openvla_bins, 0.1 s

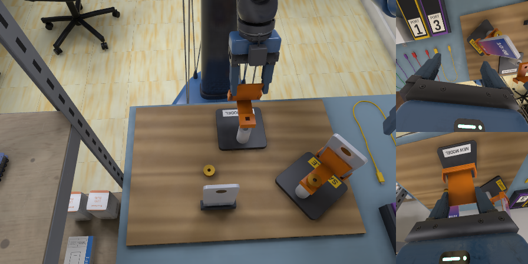R 116 -101 617, 3 74 68, 100 -6 2, 59. L 392 1 479, 0 58 82, -95 -26 18, 94. Base. Camera 1509, -1 -49 -87

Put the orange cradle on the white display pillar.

128 129 130 128 128 128 138 128 128 128 128 128 128 255 128 128 128
